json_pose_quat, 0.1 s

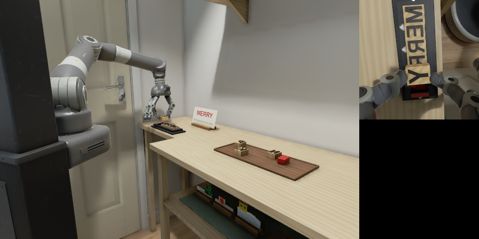R 672 -16 79, -13 -14 -98, -78 62 1, 35, tips 0 -31 175, 30 94 176, 0 27 178, -30 95 176. Base. Camera -418 -599 306, 90 40 -20, 40 -92 -2
{"arm": {"position": [0.672, -0.016, 0.079], "rotation": [0.089, 0.433, -0.896, 0.035], "gripper": 0.035, "thumb": [0.000, -0.031, 0.175], "index": [0.030, 0.094, 0.176], "middle": [0.000, 0.027, 0.178], "ring": [-0.030, 0.095, 0.176]}, "base": [0.000, 0.000, 0.000]}

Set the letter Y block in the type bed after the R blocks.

{"arm": {"position": [0.683, 0.000, 0.070], "rotation": [0.087, 0.410, -0.908, 0.030], "gripper": 0.021, "thumb": [0.000, -0.021, 0.173], "middle": [0.000, 0.013, 0.173]}}
